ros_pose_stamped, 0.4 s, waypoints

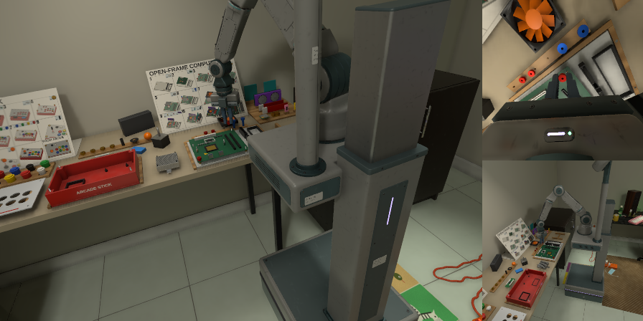R 489 199 68, 0 0 -100, -57 -82 0, 15. Base. Camera -582 492 544, 81 -25 -52, -35 -93 -11
pose: {position: {x: 0.4888, y: 0.1992, z: 0.0684}, orientation: {x: 0.955, y: -0.297, z: 0.003, w: 0.002}}
gripper: {position: 0.0145}
base: {forward: 0.0000, left: 0.0000, turn_left: 0.000}

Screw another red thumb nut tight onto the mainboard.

pose: {position: {x: 0.4800, y: 0.1923, z: 0.0671}, orientation: {x: 0.991, y: 0.132, z: 0.001, w: -0.001}}
gripper: {position: 0.0000}
